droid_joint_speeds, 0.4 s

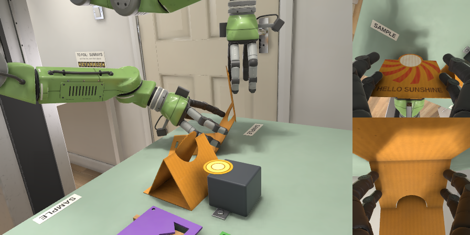R joints -48 -19 19 79 111 48 148, 480 41 845, 86 13 -50, -16 99 0, 104, tips 19 -60 148, 18 60 147, -18 60 147, -18 -61 147. L joints -18 6 57 40 133 131 -111, 540 48 960, -3 -1 -100, 16 -99 0, 102, tips 18 59 147, 18 -59 146, -18 -59 146, -18 59 146. Torso joints 805. Base. Camera 585 -640 1114, -28 90 -32, 96 26 -9

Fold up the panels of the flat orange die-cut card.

[0.00, 0.00, 0.00, 0.00, 0.00, 0.00, 0.00, 0.29, 0.000, 0.000, 0.000, 0.000, 0.000, 0.000, 0.000, 0.000, 0.000, 0.000, 0.000, 0.000, 0.07, 0.35, -0.17, -0.54, 0.00, 0.38, -0.29, 0.19, 0.000, 0.000, 0.000, 0.000, 0.000, 0.000, 0.000, 0.000, 0.000, 0.000, 0.000, 0.000, 0.000, 0.000, 0.000, 0.000]
